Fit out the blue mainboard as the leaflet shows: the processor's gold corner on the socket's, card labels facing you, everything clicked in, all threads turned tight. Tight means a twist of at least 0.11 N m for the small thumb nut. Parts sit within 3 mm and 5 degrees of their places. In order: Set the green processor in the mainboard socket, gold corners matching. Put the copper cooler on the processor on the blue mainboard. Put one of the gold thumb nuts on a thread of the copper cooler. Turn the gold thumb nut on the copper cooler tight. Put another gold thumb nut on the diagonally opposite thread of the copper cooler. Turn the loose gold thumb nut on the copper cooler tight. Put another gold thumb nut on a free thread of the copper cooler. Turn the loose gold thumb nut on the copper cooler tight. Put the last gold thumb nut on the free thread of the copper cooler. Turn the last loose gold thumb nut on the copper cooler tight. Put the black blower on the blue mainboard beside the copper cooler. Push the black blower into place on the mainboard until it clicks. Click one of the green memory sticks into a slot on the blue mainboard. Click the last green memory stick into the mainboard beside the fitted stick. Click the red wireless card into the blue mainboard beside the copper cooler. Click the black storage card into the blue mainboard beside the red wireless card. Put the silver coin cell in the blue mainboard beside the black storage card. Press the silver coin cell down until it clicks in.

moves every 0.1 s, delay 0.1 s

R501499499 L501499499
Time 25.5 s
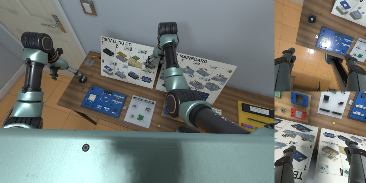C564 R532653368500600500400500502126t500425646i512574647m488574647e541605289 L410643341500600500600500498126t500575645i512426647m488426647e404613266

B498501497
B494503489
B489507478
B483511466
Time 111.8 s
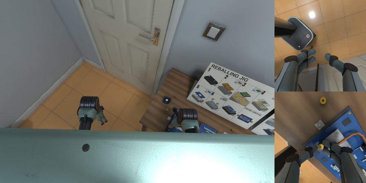C564 R560705291500600500593500537011t500485645i512513647m488513646e558624215 L445696300497600497437501578024t500521645i512480647m488480646e445625223

Rt500499500i500501500m500495500
Rm500495500
Rt500501500i500499500m500500499
Rt500508497i500494498m500497498
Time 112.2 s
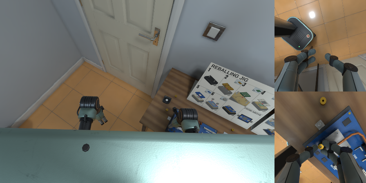C564 R560705291500600500593500537008t500485646i512513647m488507647e558624214 L445696300497600497437501578024t500521645i512480647m488480646e445625223

Rt500514494i500489496m500492496
Rt500517492i500486494m500489495
R500499500500513500500t500511495i500490496m500496498
R500499500500536500500t500511495i500488495m500501500
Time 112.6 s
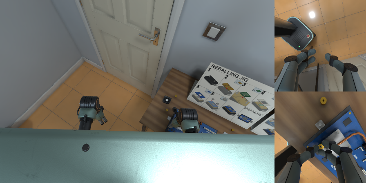C564 R560705291500600500594500534000t500489644i512512646m488500643e558624214 L445696300497600497437501578024t500521645i512480647m488480646e445625223

R500500500500552500500t500512495m500499500
R500499500500558500500t500513494i500487495m500496498
R501499499500559500500t500515493
R501500499500560500500
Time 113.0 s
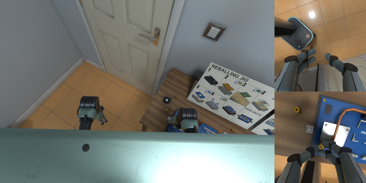C564 R560705291500600500592500461000t500488645i512512646m488499642e558624215 L445696300497600497437501578024t500521645i512480647m488480646e445625223

R501500499500559500500m500498499
R500500498500560500500
R500500498499548500500
R499501496499524500500
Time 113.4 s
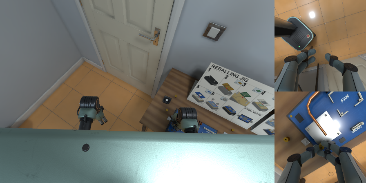C564 R560705292500600501532500405000t500489645i512511646m488498641e558624215 L445697300497600497437501578024t500521645i512480647m488480646e445625223

hold
hold
R499500496t500511495i500490496
R499499496t500504499i500497499
R499498496t500499500i500501500m500501500
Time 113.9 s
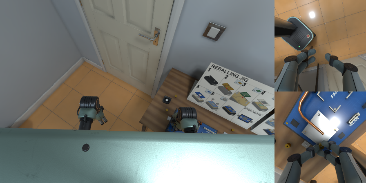C564 R560705292501600500520500402000t500489644i512511646m488497641e557624215 L445697300497600497437501578024t500521645i512480647m488480646e445625223

R499495496t500498500i500502500m500503500
R499488497t500497500i500503500m500505501
R500481498t500497499i500504500m500505501
R500479499t500496500i500505500m500513503
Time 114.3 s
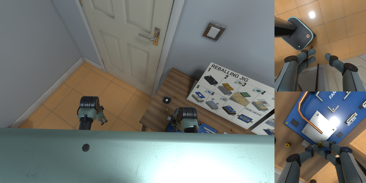C564 R559703291501600500520500402003t500486645i512513647m488499641e557624215 L445696300497600497437501578024t500521645i512480647m488480646e445625223

R500481500m500514504
R500489500m500512504
R500496499t500498500m500508502
Rm500505501
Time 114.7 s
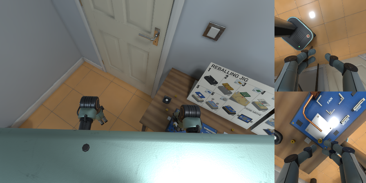C564 R559696291501600500520500402016t500482645i512517647m488513645e557623213 L445696300497600497437501578024t500521645i512480647m488480646e445625223

Rm500503501
hold
hold
R506499500500495500500t500499500i500501500m500501500
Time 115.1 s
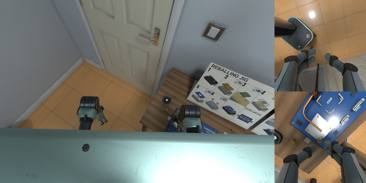C564 R559696291501600500520500402020t500481645i512518647m488518647e557623213 L445696300497600497437501578024t500521645i512480647m488480646e445625223

R513499499500488500500
R525499498500477501500
R537499496500467501500
R547499496500458500500
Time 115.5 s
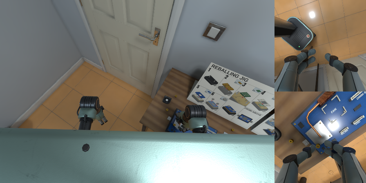C564 R567695291500600500544500410022t500480645i512519647m488519647e565623213 L445697300498600497437501578024t500521645i512480647m488480646e445625223

R553500496500452500500
R555499496500450501500
R555499496500450501500
R554499495500450500500
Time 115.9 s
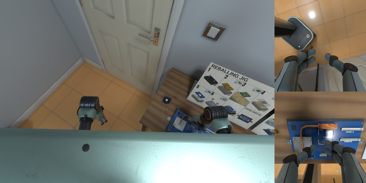C564 R590695289500600500592500460022t500480645i512519647m488519647e591617213 L445696300497600497437501578024t500521645i512480647m488480646e445625223

R554499495500449500500
R554499496500450500500
R553499496500451500500
R550499496500453500500
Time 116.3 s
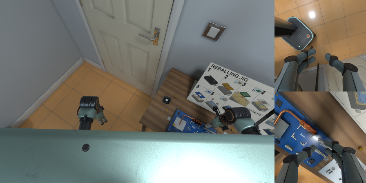C564 R613695288500600499595500532022t500480645i512519647m488519647e612604216 L445696300497600497437501578024t500521645i512480647m488480646e445625223

R548499496501454500500
R546499496501456500500
R545499496500457500500
R542501497500459499500
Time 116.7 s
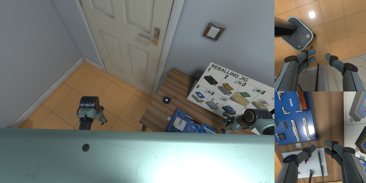C564 R634696286500600500554500584022t500480645i512519647m488519647e622595220 L445696300497600497437501578024t500521645i512480647m488480646e444625223

R540505496500460499500
R537508496500462500500
R528511497500467500500
R522513498500472499500
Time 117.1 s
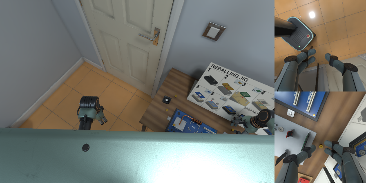C564 R651698285500600499500501600022t500480645i512519647m488519647e624594225 L445696300497600497437501578024t500521645i512480647m488480646e444625223

R513511498500481499500
R507507499500488499500
R502503499
hold
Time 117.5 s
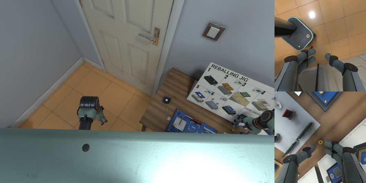C564 R657703285500600499475501597022t500480645i512519647m488519647e621599230 L444696300497600497437501578024t500521645i512480647m488480646e444625223

hold
hold
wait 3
R498498500
hold
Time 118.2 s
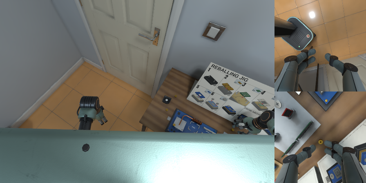C564 R657703285501600499475501597022t500480645i512519647m488519647e621599230 L444696300497600497437501578024t500521645i512480647m488480646e444625223

hold
hold
R499503499
R499508499501499500500
R499512498
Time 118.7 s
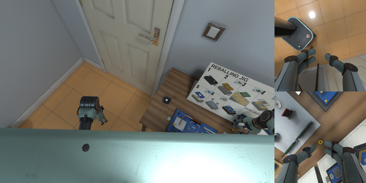C564 R657704285501600499475501597022t500480645i512519647m488519647e620600231 L444696300497600497437501578024t500521645i512480647m488480646e444625223

R499515498
R499514499500500500500
R498513499
R499508499
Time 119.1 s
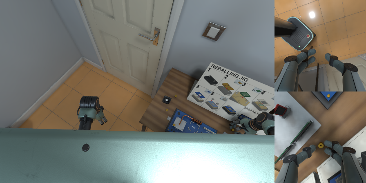C564 R656710285500600500475500597022t500480645i512519647m488519647e617604235 L444696300497600497437501578024t500521645i512480647m488480646e444625223

R499504499500500500500
hold
hold
Rt500503500i500496500m500496500
